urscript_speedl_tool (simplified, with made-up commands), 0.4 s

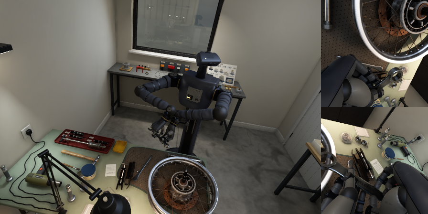R 72 887 975, 0 100 0, -82 0 -58, 6, tips 18 32 106, 18 61 108, 7 44 64, -10 41 57, -21 41 52. L 111 879 925, -70 19 -69, -25 -97 -1, 2, tips 18 -37 124, 21 -55 127, 2 -52 125, -12 -50 121, -27 -52 108. Base. Camera 1157, 6 54 84, 99 -11 0

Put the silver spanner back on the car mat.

right: speedl(in_tool([0.000, 0.000, 0.000, 0.00, 0.00, 0.00]), a=5)
right: rq_move(255)
right: set_thumb([-0.001, 0.000, 0.002])
right: set_index([0.000, 0.000, 0.000])
right: set_middle([0.000, 0.000, 0.000])
right: set_ring([0.000, 0.000, 0.000])
right: set_little([-0.001, 0.003, -0.003])
left: speedl(in_tool([0.000, 0.000, 0.000, 0.00, 0.00, 0.00]), a=5)
left: rq_move(184)
left: set_thumb([-0.006, 0.035, 0.001])
left: set_index([0.000, -0.039, -0.002])
left: set_middle([-0.002, -0.034, 0.000])
left: set_ring([-0.002, -0.043, 0.004])
left: set_little([-0.003, -0.034, 0.002])
set_base([0.000, 0.000, 0.000])
